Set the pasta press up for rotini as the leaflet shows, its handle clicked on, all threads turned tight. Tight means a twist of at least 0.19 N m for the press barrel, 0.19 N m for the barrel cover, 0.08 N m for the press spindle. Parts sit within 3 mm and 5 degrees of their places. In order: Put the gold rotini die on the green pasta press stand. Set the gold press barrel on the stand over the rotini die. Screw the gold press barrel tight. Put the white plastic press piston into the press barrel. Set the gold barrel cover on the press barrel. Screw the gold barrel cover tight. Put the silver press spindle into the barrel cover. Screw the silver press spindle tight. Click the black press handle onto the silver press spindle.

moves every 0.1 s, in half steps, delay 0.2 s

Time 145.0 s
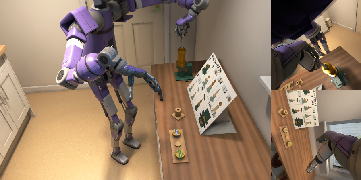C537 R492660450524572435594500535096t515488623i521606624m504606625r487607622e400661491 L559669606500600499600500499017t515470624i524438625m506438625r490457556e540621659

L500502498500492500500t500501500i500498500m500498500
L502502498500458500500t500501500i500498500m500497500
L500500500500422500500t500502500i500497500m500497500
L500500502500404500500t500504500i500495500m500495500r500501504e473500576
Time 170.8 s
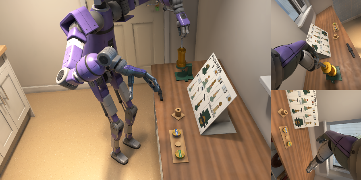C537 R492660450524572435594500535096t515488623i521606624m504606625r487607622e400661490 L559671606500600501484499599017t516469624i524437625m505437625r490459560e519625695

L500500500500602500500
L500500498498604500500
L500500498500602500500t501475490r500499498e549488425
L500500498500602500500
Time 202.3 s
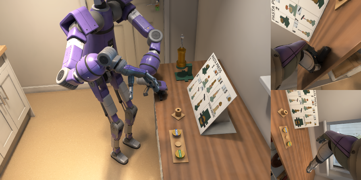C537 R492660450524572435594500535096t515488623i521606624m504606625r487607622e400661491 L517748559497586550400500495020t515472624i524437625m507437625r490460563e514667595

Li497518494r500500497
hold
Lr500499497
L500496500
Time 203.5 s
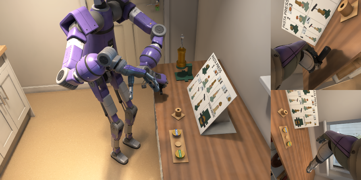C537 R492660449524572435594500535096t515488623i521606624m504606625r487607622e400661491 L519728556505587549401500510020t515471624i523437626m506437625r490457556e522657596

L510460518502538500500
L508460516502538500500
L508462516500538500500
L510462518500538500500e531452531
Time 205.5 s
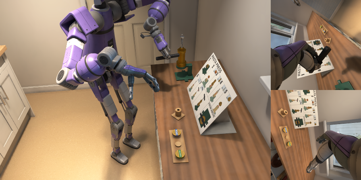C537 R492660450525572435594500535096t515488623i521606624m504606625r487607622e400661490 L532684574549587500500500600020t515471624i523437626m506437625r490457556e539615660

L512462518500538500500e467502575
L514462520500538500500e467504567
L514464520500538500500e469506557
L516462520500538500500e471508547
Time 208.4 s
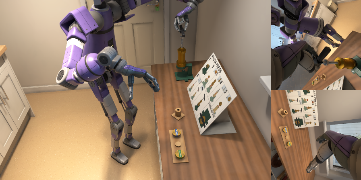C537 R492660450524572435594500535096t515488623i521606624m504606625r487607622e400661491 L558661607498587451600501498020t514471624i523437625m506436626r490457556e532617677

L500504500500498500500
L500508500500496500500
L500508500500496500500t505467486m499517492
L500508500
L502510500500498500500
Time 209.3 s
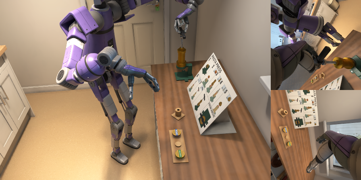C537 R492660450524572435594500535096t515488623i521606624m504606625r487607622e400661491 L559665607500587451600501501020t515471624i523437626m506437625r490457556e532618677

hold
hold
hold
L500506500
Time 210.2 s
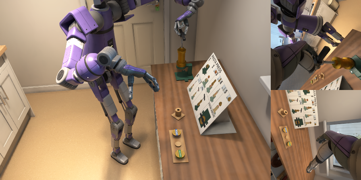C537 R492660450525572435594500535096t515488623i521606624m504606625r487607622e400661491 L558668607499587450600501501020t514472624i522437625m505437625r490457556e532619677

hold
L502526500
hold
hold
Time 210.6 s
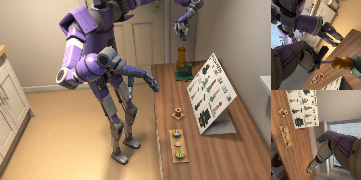C537 R492660450524572435594500535096t515488623i521606624m504606625r487607622e400661491 L558670607499586450600502500020t512472624i522438625m505438624r490457556e532620677

L502514500
L502504500e504492494
L502498500
L502492500502502500500
L502492500
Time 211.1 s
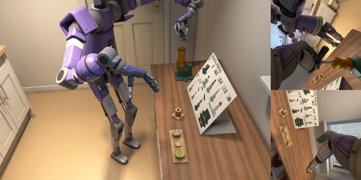C537 R492660450524572435594500535096t515488623i521606624m504606625r487607622e400661491 L558669607498587451600502500020t513472624i522438625m505438625r490457556e533619676

hold
hold
hold
L500506500t506460482i498521492m500519491
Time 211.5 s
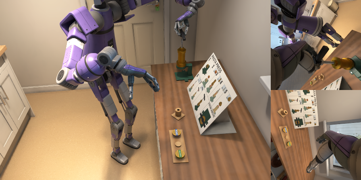C537 R492659450525572435594500535096t515488623i521606624m504606625r487607622e400661491 L559668607498587451600502499020t514472624i523437625m506437625r490457556e533618676

L500514500t508449470i497527488m499526486
L502518500t509448468i496528487m498526485
L502520502t509446466i495529486m497528484
L500526500t510447467
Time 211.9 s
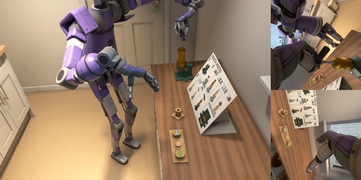C537 R492659450525572435594500535096t515488623i521606624m504606625r487607622e400661491 L559669607498587451600502499019t513472624i523438625m507438625r490457556e533619676

L502530500
hold
L504500500500500500500
hold
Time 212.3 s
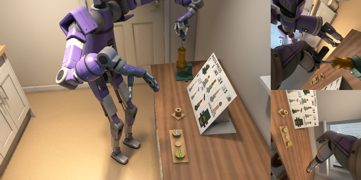C537 R492660450525572435594500535096t515488623i521606624m504606625r487607622e400661491 L558670607498587450600502500019t511472624i524438625m506438624r490457556e533619676

L502504498
hold
hold
L502502498
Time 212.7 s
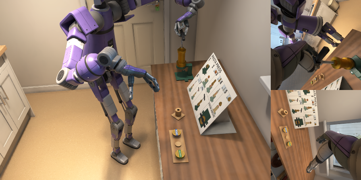C537 R492660450525572435594500535096t515488623i521606624m504606625r487607622e400661491 L558669607498586450600502500019t512472624i525438625m506438625r490457556e533619677

L502500500
hold
L502500500
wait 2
L502508498
L502514498
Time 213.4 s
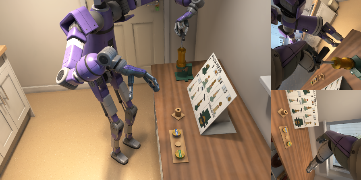C537 R492660450525572435594500535096t515488623i521606624m504606625r487607622e400661491 L559669607498586450600502500019t512472624i525438625m506438625r490457556e533619677

L502518500
L502524500
L502528500
L504530500
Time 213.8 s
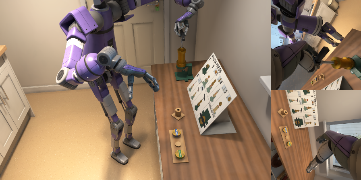C537 R492660450525572435594500535096t515488623i521606624m504606625r487607622e400661491 L558669607498586449600502500019t511472624i525439625m506438624r490457556e533620677

L504530498
L502524498
hold
hold
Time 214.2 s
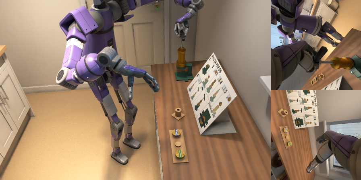C537 R492660450525572435594500535096t515488623i521606624m504606625r487607622e400661491 L558671607498586449600502500017t508471623i525441625m505437624r490457556e532620677

R504502498 L504502498500500500500
hold
hold
L502504498
hold
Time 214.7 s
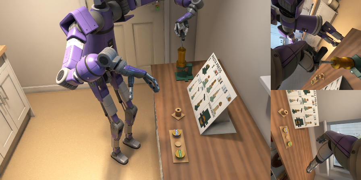C537 R492660450524572435594500535096t515488623i521606624m504606625r487607622e400661491 L559670607498585448600502500017t509471623i525440625m506437625r490457556e532620677

Lt509460481i495519491m499521490
Lt502487497i498506498m500507498
Lt500501500i501500500m501500500
Lt501501500i501499500m503499500
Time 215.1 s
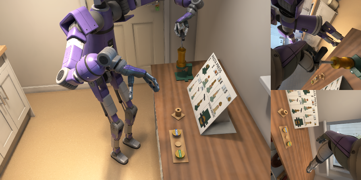C537 R492660450525572435594500535096t515488623i521606624m504606625r487607622e400661491 L559671607498586448600502500018t508471623i524440625m501437625r490457556e532620677

Lt501501500i500499500m501499500
Lt500502500i500499500m501498500
Lt502506500i500494500m501494500r500501502
Lt504504501i499493500m501493500r500501505
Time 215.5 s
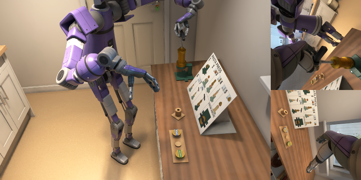C537 R492660449524572435594500535096t515488623i521606624m504606625r487607622e400661491 L559671607498586448600502500024t509474624i526437625m505434625r490457556e532620677

Lt505501501i498494500m501496500r500503506
Li499498500m501501500r500502506
Lt502498500i499500500r500501505
Lm500502500
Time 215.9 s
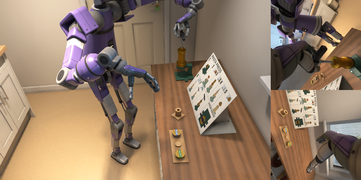C537 R492660449525572435594500535096t515488623i521606624m504606625r487607622e400661491 L559671607498586449600502500033t513477625i524430625m506428625r490460563e532620677

L500498500t501499500
L500494500502500502500
L500490500504500502500
L500488498
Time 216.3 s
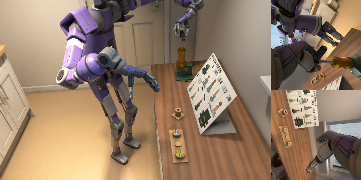C537 R492660449525572435594500535096t515488623i521606624m504606625r487607622e400661491 L559671607498586449600502500031t514476624i524430625m506430625r490460566e533620677

L500490498
L500494500
hold
hold
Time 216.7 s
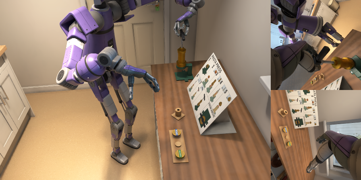C537 R492660449524572435594500535096t515488623i521606624m504606625r487607622e400661491 L559668607498587450600503500030t515476624i524430625m506430625r490460566e533620676

L500498500
L500488500
L500474500
L500470500
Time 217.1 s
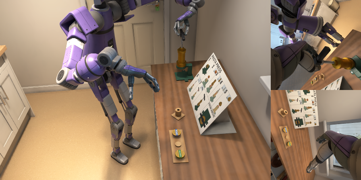C537 R492660449524572435594500535096t515488623i521606624m504606625r487607622e400661491 L559667607498587450600503500030t515476624i524430625m506430625r490460566e533619676

L500472500
L500484498
hold
L500500500
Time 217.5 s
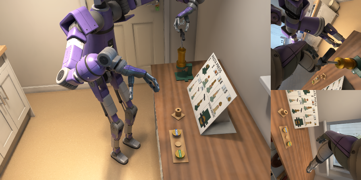C537 R492660449524572435594500535096t515488623i521606624m504606625r487607622e400661491 L559661607498587450600503500030t515476624i524430625m506430625r490460566e532618676

hold
L500500500502500500500t500497500i500503500m500503500
L500500498508500500500t500495500i500505500m500505500
R500500500 L500500498514500500500t500495500i500505500m500505500
L502500496524500498500t500495500i500505500m500505500
L502500494532500497500t500496500i500505500m500505500e513474462
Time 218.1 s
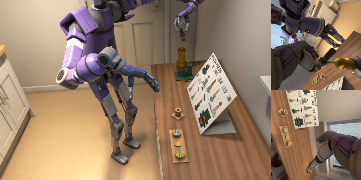C537 R492660450524572435594500535096t515488623i521606624m504606625r487607622e400661491 L559661607498589455600503500022t515471624i524435625m506435625r490460566e533617675

L500500492536502499500t500496500i500505500m500505500
L500500492536502499500t500496500i500505500m500505500
L502504494536500497500t500495500i500505500m500505500
L502502494534500497500t500495500i500506500m500505500
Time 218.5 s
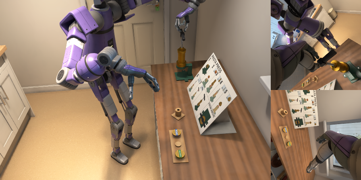C537 R492660449524572435594500535096t515488623i521606624m504606625r487607622e400661491 L559661606498597476600502500012t515467624i524440626m506440625r490460566e536612665

L500500496526500500500t500495500i500506500m500505500
L500502496518500500500t500495500i500506500m500505500
L500504498t500495500m500504500
L500506500502500500500t501493498i499505498m500504498
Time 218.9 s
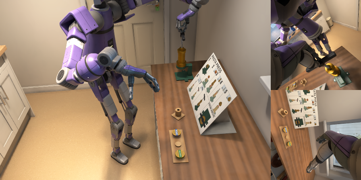C537 R492660449524572435594500535096t515488623i521606624m504606625r487607622e400661491 L559662606500600499600500500000t515461625i524447626m506447626r490460566e538610657

L500510502t502478490i497512495m499511494r500500498
L500514500t503472486i496514493m498514492r500500497
L500516500t507456470i493522487m497522485r500500497
L500520502t509452462i491524485m496524482r500500497
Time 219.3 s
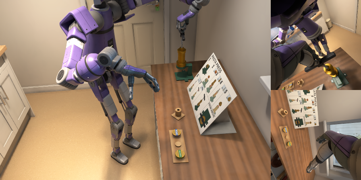C537 R492660450525572435594500535096t515488623i521606624m504606625r487607622e400661491 L559663606500600500600500500000t515456624i524451625m507450624r490460565e539611657

L502524502m496523483r500500497
L504526500t509457466r500500497
Lt508461471i493519489m498521486r500499497
Lt506466477i495515491m498517488
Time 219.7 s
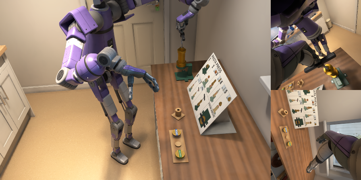C537 R492660450525572435594500535096t515488623i521606624m504606625r487607622e400661491 L558663606500600500600500500000t515451622i523455623m506452623r490460561e539611657

Lt506468480i495514493m498516490r500499498
Lr500499499
L506526498t506467479i495515492
L506528498t505473485i496511494m499513492
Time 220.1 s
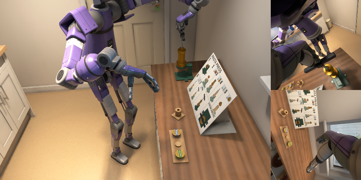C537 R492660450524572435594500535096t515488623i521606624m504606625r487607622e400661491 L559663606500600501600500500000t515452622i523454624m506452624r490458558e539611657

L504532498t505472484r500500501
L506536498t506468480i495513492m498515490
R506502498 L506502498500500500500t507462474i494517490m499518487
Lt508459470i493519489m498520486r500500499
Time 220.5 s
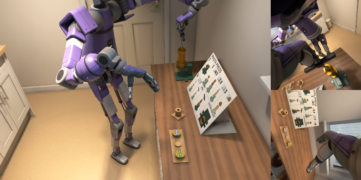C537 R492660450525572435594500535096t515488623i521606624m504606625r487607622e400661491 L558664606500600501600500500000t514452622i523454623m505453624r490458558e539611657

Lt508461471i493519489
Lt506465476i494518490m498518488
Lt505470481i495515492m498515490
R500502500 Lt505471482
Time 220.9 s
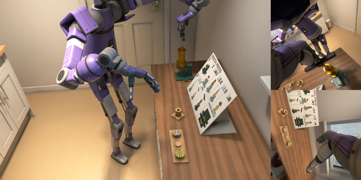C537 R493660449525572435594500535096t515488623i521606624m504606625r487607622e400661491 L559663606500600501600500500000t515450622i524453624m506452624r490458557e539611657

Lt505472483i495514492m499514491
Lt503476485i497512494m498512493r500499498
L500504500t502480488i498509496m498510495
Lt502481488i499509496r500499498
Lt502483489i501508497m496507496r500499498
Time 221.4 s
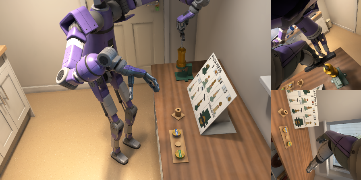C537 R492660450525572435594500535096t515488623i521606624m504606625r487607622e399661491 L559663606500600501600500500000t515452622i522452624m508452624r490457556e539611657

Lt499490493i498503499m496504498r500499498
L500500502500502500500t499496496i499499501m496499500r500501500
L498496504498504500500t499515502i502487504m501486504r500503505
L498494502t499530504i503476504m500476504r500503511
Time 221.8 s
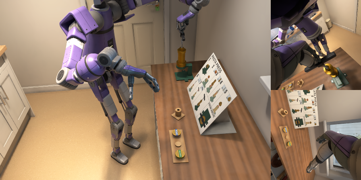C537 R492660449525572435594500535096t515488623i521606624m504606625r487607622e399661491 L559663606500600501600500500000t515448618i526454624m503454623r490456554e539611657

Lt499533504i503473503m500475503
L500500500t499521502i499485500m501484501r500500507
Li500488499m502493499r500500503
Lt500502501i498493498m502498499
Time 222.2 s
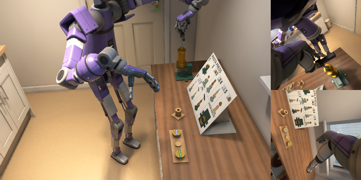C537 R492660450525572435594500535096t515488623i521606624m504606625r487607622e400661491 L559662606500600500600500498036t514479622i528429629m503427627r490460565e538611658

Lt501500501i498498498m501500499
Lt501499501i498502498
hold
Lt500499500i499501499
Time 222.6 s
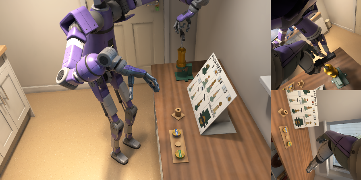C537 R492660450525572435594500535096t515488623i521606624m504606625r487607622e400661491 L559662606500600500600500498041t514481623i525425627m505426626r490460566e538611658

Lm501501500
L500508500t501499501i499501500m501501500
L500518500m501501499
L500524500
L500524500t500499500
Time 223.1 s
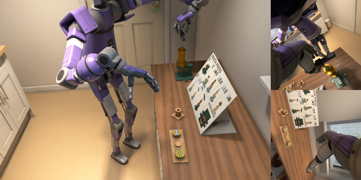C537 R492660450524572435594500535096t515488623i521606624m504606625r487607622e400661491 L559664606500600500600500498038t515480624i524427626m506427626r490460566e539612658

L500516500
hold
hold
Lt500499500i500503499m500501500
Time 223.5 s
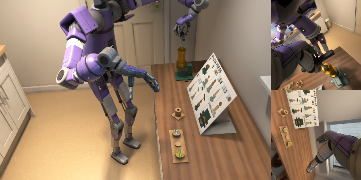C537 R492660450524572435594500535096t515488623i521606624m504606625r487607622e400661491 L559668606500600500600500498037t515479624i524428626m506427625r490460566e539613658

Lt500495500i500507499m500505500
Li500506500
Lt500495500i500504500m500505500
Lt500496500i500504500m500505500
Lt500496500i500505500m500505500
Lt500496500i499500500m500505500
